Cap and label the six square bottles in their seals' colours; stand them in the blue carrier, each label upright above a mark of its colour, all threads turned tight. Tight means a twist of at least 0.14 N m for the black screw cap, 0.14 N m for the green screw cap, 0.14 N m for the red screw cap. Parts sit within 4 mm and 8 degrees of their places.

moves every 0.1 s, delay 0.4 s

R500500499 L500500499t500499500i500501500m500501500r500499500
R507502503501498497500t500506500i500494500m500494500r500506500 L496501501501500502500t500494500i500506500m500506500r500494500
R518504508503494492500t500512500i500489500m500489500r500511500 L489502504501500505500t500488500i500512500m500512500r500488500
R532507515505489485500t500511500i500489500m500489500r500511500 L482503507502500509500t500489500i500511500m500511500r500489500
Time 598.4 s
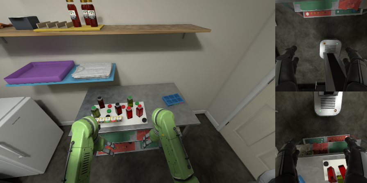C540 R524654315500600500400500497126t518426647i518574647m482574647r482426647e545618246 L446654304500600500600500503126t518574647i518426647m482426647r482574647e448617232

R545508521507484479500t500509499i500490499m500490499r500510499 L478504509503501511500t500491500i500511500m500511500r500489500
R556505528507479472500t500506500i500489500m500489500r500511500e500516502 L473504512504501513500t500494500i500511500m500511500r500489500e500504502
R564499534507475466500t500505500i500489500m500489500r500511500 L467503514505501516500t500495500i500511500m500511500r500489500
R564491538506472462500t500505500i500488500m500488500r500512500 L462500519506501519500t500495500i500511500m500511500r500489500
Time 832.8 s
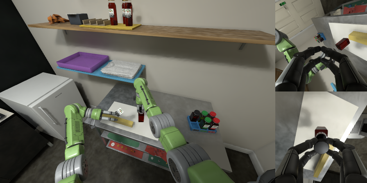C540 R504662388500600500506500400021t519483646i518520646m482521646r482481646e526604313 L461640351593535507467577555000t519505646i518492646m482493646r482506646e433627276

R501504498500517500500i502478491m502476490r501523490
R501501498500531500500i502478491m502476491r502522491 Lt500497499
R501501498500544500500i502478491m502476490r502522491e500499500
R501502498500550500500i502478491m502476490r502522491e500501500 Le500496502
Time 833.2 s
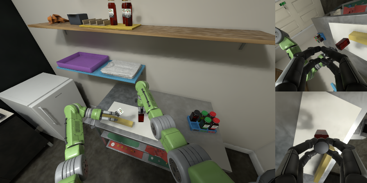C540 R506668388500600500501500400021t519483646i518519646m482521646r482481646e527606313 L461640351593535507467577555000t519505646i518492646m482493646r482506646e432627276

R502501498500552500500i502478491m502476491r502522491
R501501498500552500500i502478491m502476491r502522491
R501502498500552500500i502478491m502476491r502522491
R501502498500553500500i502478491m502476491r502522491
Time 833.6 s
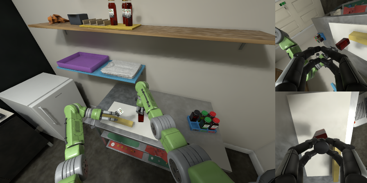C540 R506668388500600500448500414020t519483646i518519646m482521646r482481646e527606313 L461640351593535507467577555000t519505646i518492646m482493646r482506646e432626276

R501502498500553500500i502478491m502476490r502522491
R501502497500552500500i502478491m502476490r502523491
R501502498500552500500i502478491m502476491r502523491
R501501498500553500500t498516493i502478491m502476490r502522491
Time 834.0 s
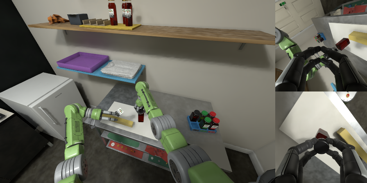C540 R506668388500600500407500464020t519483646i518519646m482521646r482481646e527605313 L461640351593535507467577555000t519505646i518492646m482493646r482506646e433626276

R501501498500553500500i502478491m502476490r502522491
R501502498500552500500i502478491m502476490r502522491e500495501
R501502498500552500500i502478491m502476490r502522491
R501501498500552500500i502478491m502476490r502522491
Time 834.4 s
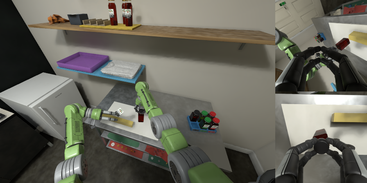C540 R506668388500600500407500537020t519483646i518519646m482521646r482481646e527603313 L461640352593535507467577555000t519505646i518492646m482493646r482506646e433626276

R501502498500552500500i502478491m502476490r502522491
R501502498500553500500i502478491m502476490r502522491
R501501498500552500500i502478491m502476490r502522491e500495501
R501501498500545500500i502478491m502476490r502522491e500504501 Le500500502
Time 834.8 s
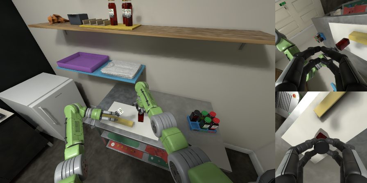C540 R505668388501600500457500590020t519483646i518519646m482521646r482481646e526600313 L461640351593535507467577555000t519505646i518492646m482493646r482506646e433626276

R502500498500536500500i502478491m502476490r502522491
R502492497500520501500i502478491m502476490r502522491
R502484497501502502500i502478491m502476490r502522491
R502476496502478506500i502478491m502476490r502522491
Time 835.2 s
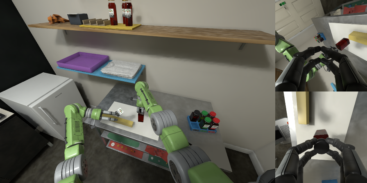C540 R505668388501600500529500596020t519483646i518519646m482521646r482481646e526597313 L461640351593535507467577555000t519505646i518492646m482493646r482506646e433626276

R503475493503459511500i502478491m502476490r502522491
R504475492505450513500i502478491m502476490r502522491
R505477493508448513500i502478491m502476490r502522491
R505478493511447513500i502478491m502476490r502522491 Lt500498499
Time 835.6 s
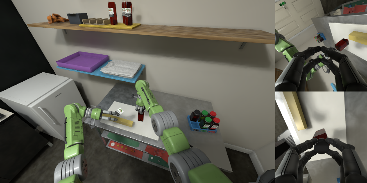C540 R505663387497600501540501591020t519483646i518519646m482521646r482481646e528597311 L461639351593535507467577555000t519505646i518492646m482493646r482506646e433625275

R504480493512447514500i502478491m502476490r502522491
R504479493515449514500i502478491m502476490r502522491
R504479494517450514500i502478491m502476490r502522491 L502499499
R504479493520450513500i502478491m502476490r502522491 L508499500
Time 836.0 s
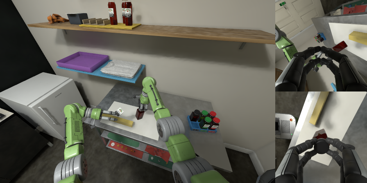C540 R506655385480598502479493597020t519483646i518519646m482521646r482481646e533601308 L461639351593535507467577555000t519505646i518492646m482493646r482506646e432625276

R504479493522451513500i502478491m502476490r502522491 L517500501
R504480493524453514500i502478491m502476490r502522491 L528500502
R504480493526454514500i502478491m502476490r502522491 L536499503
R504480493529456514500i502478491m502476490r502522491 L539499504
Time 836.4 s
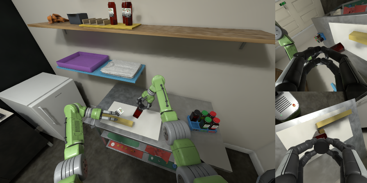C540 R507647382460592502424466555020t519483646i518519646m482521646r482481646e539604305 L462639351593535507467577555000t519505646i518492646m482493646r482506646e432625276

R504480493530458514500i502478491m502476490r502522491 L538500504
R503483494527464513500i502478491m502476490r502522491 L531500502
R502486495522472511500i502478491m502476490r502522491 L522499501
R501492496513485506500i502478491m502476490r502522491 L512499500
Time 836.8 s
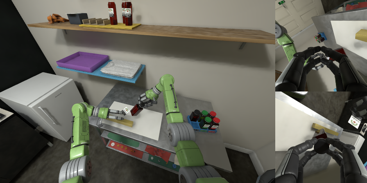C540 R507638380443582501419444481020t519483646i518519646m482521646r482481646e544607304 L474639353593535507467577555000t519505646i518492646m482493646r482506646e436627275

R500496498505495502500i502478491m502476490r502522491
Ri502478491m502476490r502522491
Ri502478491m502476490r502522491
R500498498499500501500i502478491m502476490r502522491
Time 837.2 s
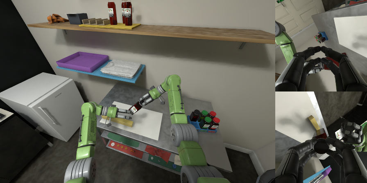C540 R508632378430572499450450430020t519483646i518519646m482521646r482481646e548609304 L485639355593535507467577555000t519505646i518492646m482493646r482506646e440629275

Ri502478491m502476490r502522491
R501499499500500501500i502478491m502476490r502522491
Ri502478491m502476490r502522491 L499500499
Ri502478491m502476490r502522491
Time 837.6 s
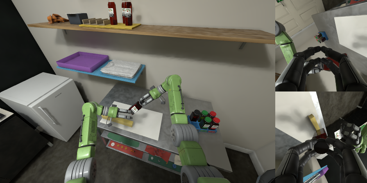C540 R508632378430571499451451428020t519483646i518519646m482521646r482481646e549609304 L486639355593535507467577555000t519505646i518492646m482493646r482506646e441629275

R500498498i502478491m502476490r502522491
Ri502478491m502476490r502522491
Ri502478491m502476490r502522491
Ri502478491m502476490r502522491
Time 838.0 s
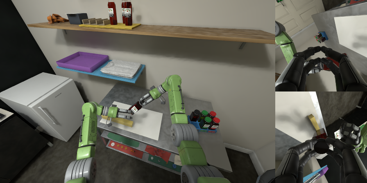C540 R508632378429571498452450428020t519483646i518519646m482521646r482481646e549609304 L485639355593535507467577555000t519505646i518492646m482493646r482506646e441629275

Ri502478491m502476490r502522491 L502500500501499500500
Ri502478491m502476490r502522491 L504503503502498499500t500497499
Ri502478491m502476490r502522491 L507506506503497499500
Ri502478491m502476490r502522491 L508506508503496499500
Ri502478491m502476490r502522491 L508506507502495499500
Ri502478491m502476490r502522491 L506505505500495500500
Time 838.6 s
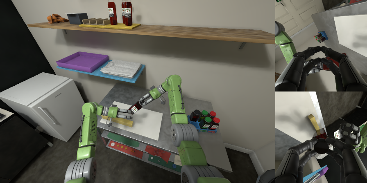C540 R508632378429571498452450428020t519483646i518519646m482521646r482481646e549609304 L486640355593535508467576555000t519505646i518492646m482493646r482506646e441629275

Ri502478491m502476490r502522491 L504504504496493503500
Ri502478491m502476490r502522491 L502502504491489506500
Ri502478491m502476490r502522491 L501501503487487508500
Ri502478491m502476490r502522491 L502498502485486509500
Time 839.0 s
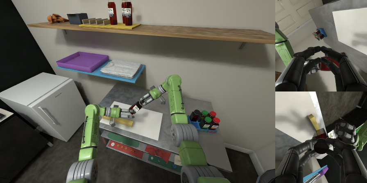C540 R508632378429571498452450428020t519483646i518519646m482521646r482481646e549609304 L489643359593533514465575555000t519505646i518492646m482493646r482506646e442631274

Ri502478491m502476490r502522491 L504497502485486509500
Ri502478491m502476490r502522491 L504497502485486509500
Ri502478491m502476490r502522491 L504497502487488508500
Ri502478491m502475490r503522491 L503497501490490507500
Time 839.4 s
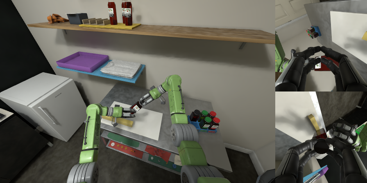C540 R508632378429571498452450428020t519483646i518519646m482521646r482481646e549609304 L490644361586546523448579534000t519505646i518492646m482493646r482506646e444631271

Ri502478491m503475490r503522491 L502498500493494504500
Ri503478491m503475490r503522491 L501498499497497502500
Ri503478491m503475490r503522491
Ri503478491m503475490r503522491 L500499499500500500500
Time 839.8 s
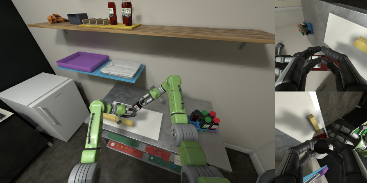C540 R508632378429571498452450428020t519483646i518519646m482521646r482481646e549609304 L491644363576559527437576512000t519505646i518492646m482493646r482506646e446629271

Ri503478491m503475490r503521491
Ri503478491m503475489r503522491
Ri503478491m503475490r503522491
Ri503478491m503475490r503522491 L501498499497497502500
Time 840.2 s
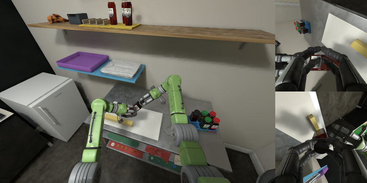C540 R508632378429571498452450428020t519483646i518519646m482521646r482481646e549609304 L491643363573562528434575505000t519505646i518492646m482493646r482506646e447628271

Ri503478491m503475489r503521491 L503497499491492505500
Ri503478491m503475489r503521491 L505495500487488508500
Ri503478491m503475489r503522491 L506495501486487509500
Ri503478491m503475489r503522491 L505496502488488508500r500496499
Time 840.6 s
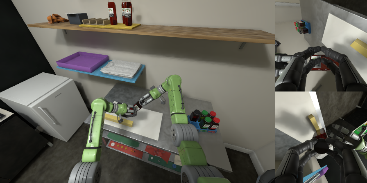C540 R508632378429571498452450428020t519483646i518519646m482521646r482481646e549609304 L491643363573562528434575505000t519505646i518492646m482493646r482506646e447627272

Ri503478491m503475489r503522491 L503498503491492505500
Ri503478491m503475489r503521491 L502500504494495504500t500498498
Ri503478491m503475489r503521491 L502500505495496503500
Ri503478491m503475490r503521492 L502500503497496502500
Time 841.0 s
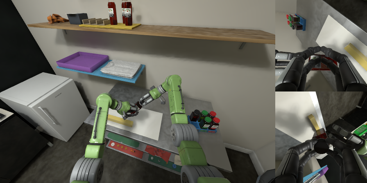C540 R508632378429571498452450428020t519483646i518519646m482521646r482481646e549609304 L493642364561575526428566481000t519505646i518492646m482493646r482506646e449623274

Ri503478490m503475489r503521492 L501499501499498501500t500498499
Ri503478490m503475489r503521492 Lm500503499
Ri503478490m503475489r503521492 L500500499500500500500
Ri503478490m503475489r503521492
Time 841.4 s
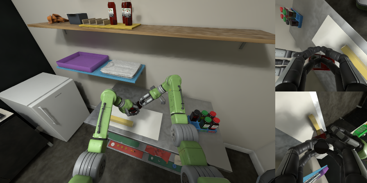C540 R508632378430571499451450428020t519483646i518520646m482521646r482481645e549609304 L494642366555580524426560469000t519505646i518492646m482494646r482507646e451620278

Ri503478490m503475489r503521492 Lt500501500i500499500m500499500r500504500
Ri503478490m503475489r503521492
Ri503477490m503475489r503521492 Lm500498500r500504500
Ri503477490m503475489r503521492 Lm500497501r500504499
